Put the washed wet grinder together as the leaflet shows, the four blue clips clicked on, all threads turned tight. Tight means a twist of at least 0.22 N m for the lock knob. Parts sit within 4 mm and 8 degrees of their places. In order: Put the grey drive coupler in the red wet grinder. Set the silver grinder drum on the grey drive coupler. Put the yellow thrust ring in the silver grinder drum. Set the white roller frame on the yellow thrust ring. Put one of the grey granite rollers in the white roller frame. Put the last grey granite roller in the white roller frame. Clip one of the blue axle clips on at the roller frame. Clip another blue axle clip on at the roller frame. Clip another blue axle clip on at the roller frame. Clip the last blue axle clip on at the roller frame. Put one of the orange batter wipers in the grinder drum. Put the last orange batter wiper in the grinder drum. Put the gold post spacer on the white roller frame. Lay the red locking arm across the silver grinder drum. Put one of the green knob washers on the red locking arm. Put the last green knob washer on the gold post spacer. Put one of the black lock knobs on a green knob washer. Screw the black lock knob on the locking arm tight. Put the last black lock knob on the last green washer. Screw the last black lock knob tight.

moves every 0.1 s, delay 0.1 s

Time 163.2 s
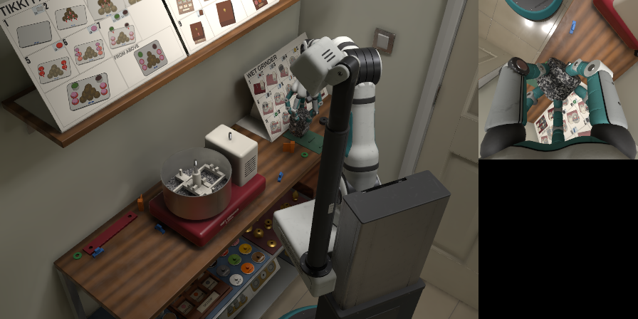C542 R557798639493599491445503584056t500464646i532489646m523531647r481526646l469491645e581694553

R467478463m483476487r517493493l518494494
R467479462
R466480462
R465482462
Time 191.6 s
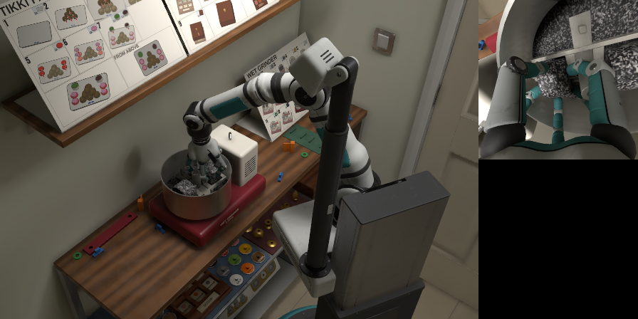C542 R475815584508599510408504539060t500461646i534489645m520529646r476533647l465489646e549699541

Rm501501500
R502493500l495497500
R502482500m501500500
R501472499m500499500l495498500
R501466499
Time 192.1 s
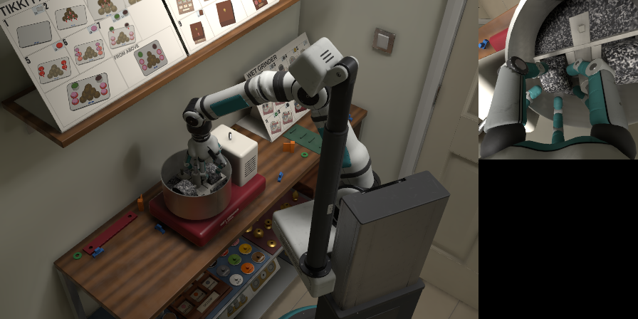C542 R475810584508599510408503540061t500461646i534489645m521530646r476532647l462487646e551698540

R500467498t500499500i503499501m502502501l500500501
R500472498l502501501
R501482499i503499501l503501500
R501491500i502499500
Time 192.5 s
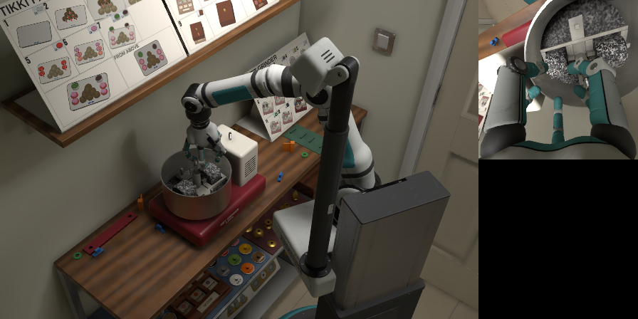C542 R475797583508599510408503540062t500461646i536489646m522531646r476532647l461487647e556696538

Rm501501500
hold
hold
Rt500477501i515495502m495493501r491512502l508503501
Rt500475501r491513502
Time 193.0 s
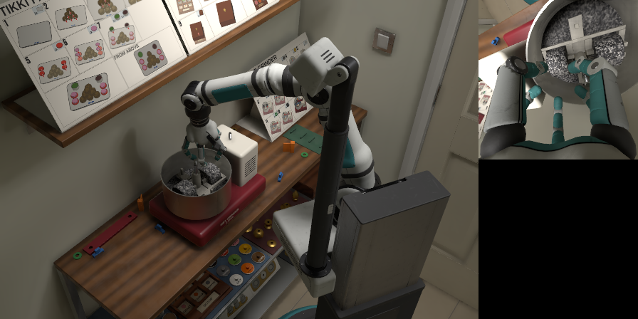C542 R475796583508599510408503540063t500461646i537488646m523532647r476532647l462487647e556696538

Rt500475500i515495502m495492500r491513502l508503500
Rt500484499i515495500m497495499r491513500l506502499
Rt500490499i515495499r490513499
Ri513496498r490513498
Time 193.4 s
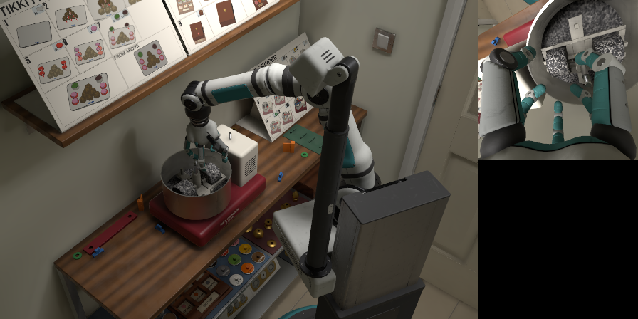C542 R475796583508599509408504540089t500431647i555482649m518524647r466547649l471490647e556696538

Ri510497499r490513498
Ri506498499r491513497
Rr491513496
Rr491513495
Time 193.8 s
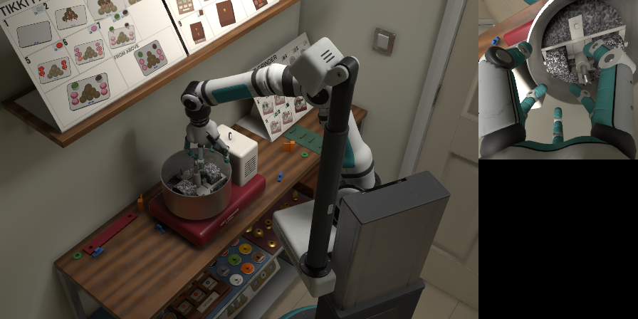C542 R475796583508599509408504540105t500427647i569478647m517523647r454563647l473491647e556696538

Rr491513494
Rr491513493
R503499500r491512492
R510497504499499500500r492510493
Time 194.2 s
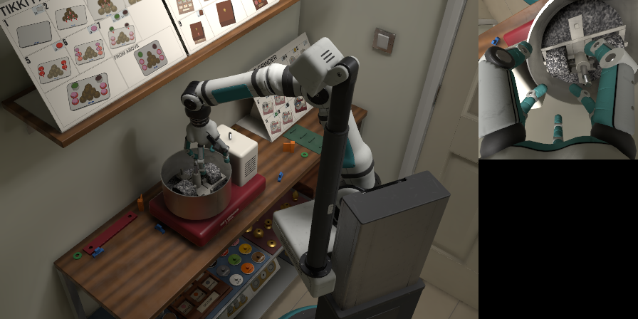C542 R475796583508599509408504540117t500427647i570477647m517523647r443579640l473491647e556696538

R520495509499497501500r494508494
R532493515499493501500r496506496
R542491520498490501500r497505497
R545491523498488500500r497504497
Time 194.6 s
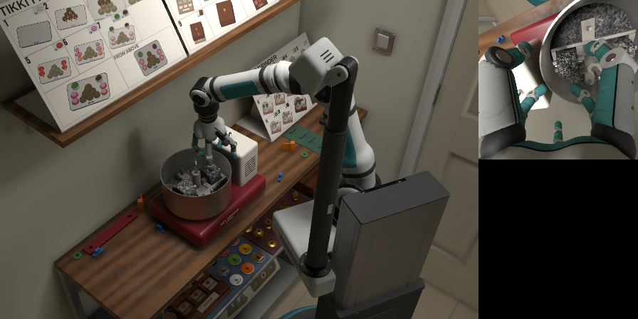C542 R483795587507599508406503534127t500427647i570477647m517523647r434590633l473491647e562694537

R546492523498487500500r498503497
R546493523497486500500
R547494523497485500500r499501499
R548497522497486499500
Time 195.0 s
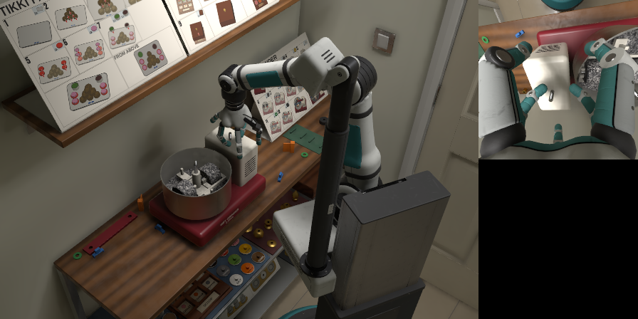C542 R502791597504600505401503515130t500427647i570477647m517523647r432594630l473491647e573691535

R548502520498486499500
R547509519498487499500
R545516518498488499500
R538528516498490499500
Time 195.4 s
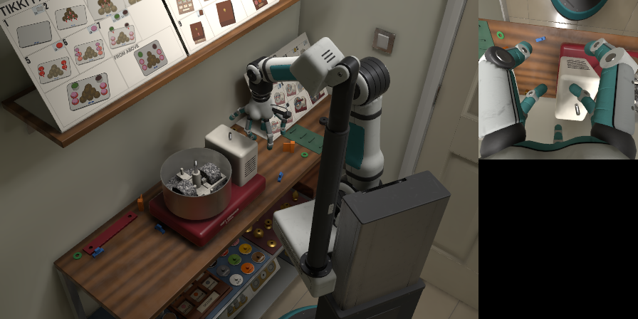C542 R523793607503600502400503493131t500426647i570477647m517523647r431595629l473491647e580690533

R530537513499492499500
R522544510499493499500
R517547507499493499500
R512548506499494499500
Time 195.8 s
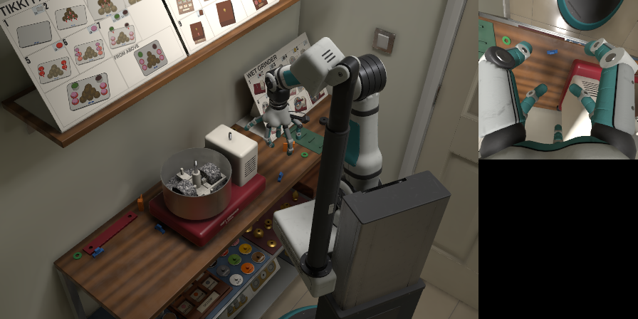C542 R536808613504600499402504480131t500426647i570477647m517523647r431595629l473491647e578691539

R509547505500495500500
R507542504500496500500
R506535503500497500500
R505526502500498500500
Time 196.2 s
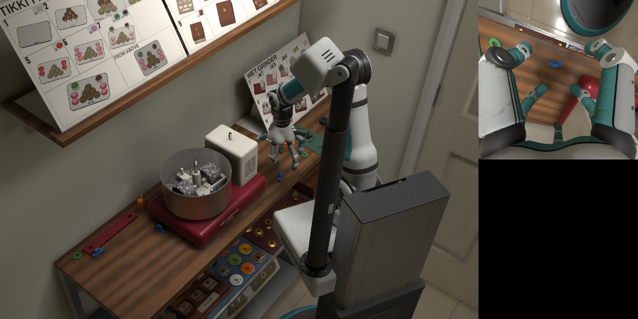C542 R540829615505600498404504472131t500426647i570477647m517523647r431595629l473491647e572695552

R504519501
R502513500501499500500
R502509500
hold
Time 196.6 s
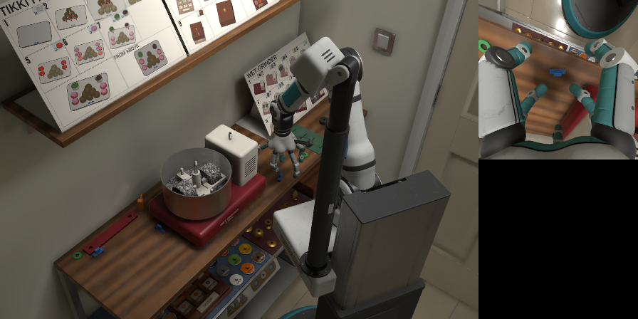C542 R541839616505600498405504469131t500426647i570477647m517523647r431595629l473491647e569698559

R501500500
hold
hold
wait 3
R502507500
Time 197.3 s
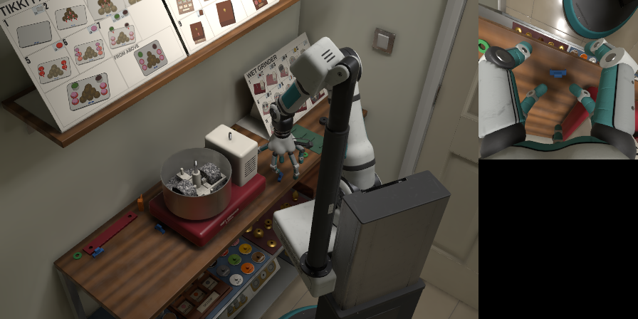C542 R541840616505600498405504469131t500426647i570477647m517523647r431595629l473491647e568699560

R502515500
R501518499
R501517499
R501513499
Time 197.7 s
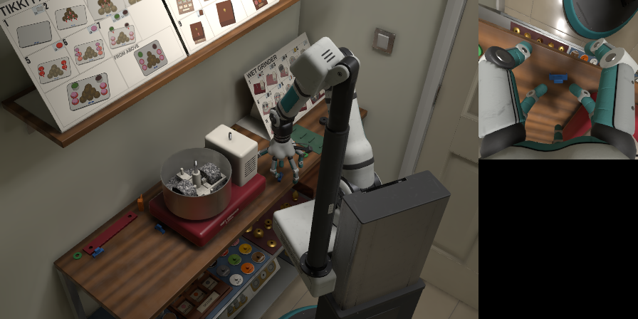C542 R541846616505600498405504469131t500426647i570477647m517523647r431595629l473491647e566701563

R501509499
R501504499
hold
hold
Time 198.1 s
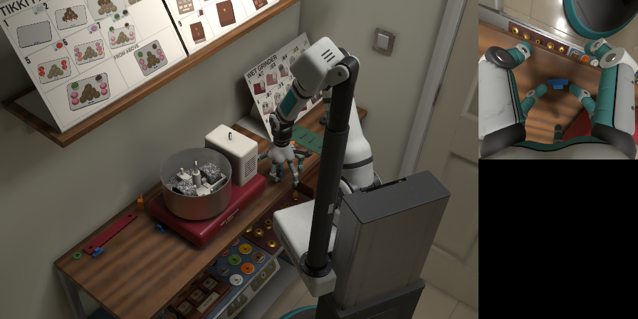C542 R541850616505600498405504469131t500426647i570477647m517523647r431595629l473491647e565703566

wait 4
Rm496495501l506502501
hold
Rm496495501l506502501
Rm496495500l507502500
Rm496495500l507502500
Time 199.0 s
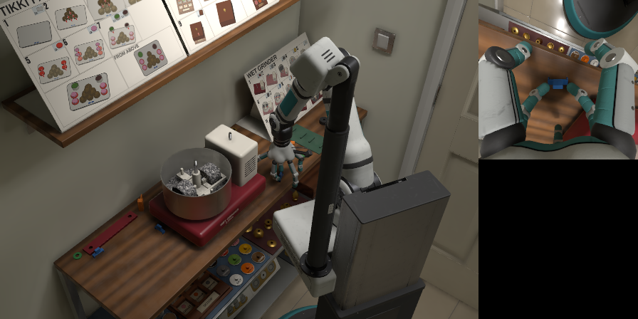C542 R541850616505600498405504469128t500426647i570477647m514519648r431595629l477492648e565703566

Rm496494500l507502500
Rm495494499l507503499
Rm495493498l509503498
Rm494492497l509504497
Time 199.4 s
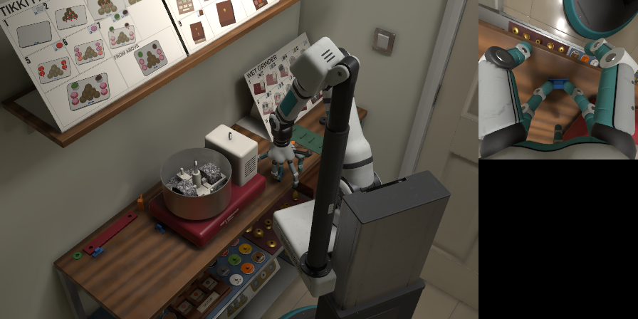C542 R541850616505600498405504469123t500426647i570477647m510513649r431595629l485495648e565703566

Rm493491496l510505496
Rm492492495l510505495
hold
R502498500
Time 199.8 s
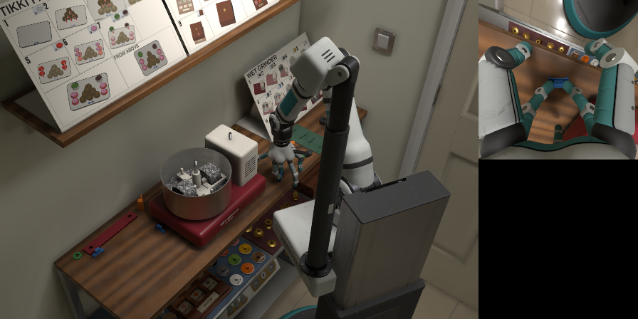C542 R541850616505600498405504469122t500426647i570477647m510512649r431595629l486494649e565703566

R502489500
R501478500
R501467500500499500500
R501460501500497500500
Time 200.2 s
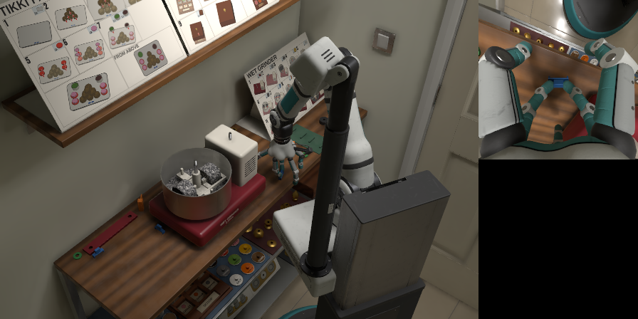C542 R541845616505600498405504469122t500426647i570477647m510511649r431595629l486494649e567701563

R501453503500495500500
R501448506499493500500
R500446507499493500500
R498447506500493500500
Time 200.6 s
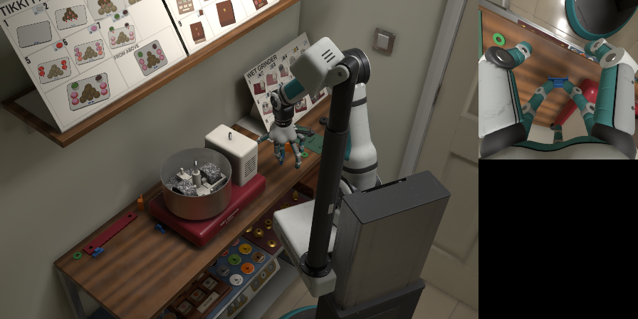C542 R541825618505600499407504462122t500426647i570477647m510511649r431595629l486494649e573694551

R492448503500492500500
R486449499500491500500
R477455492500490500500
R469462485499489500500
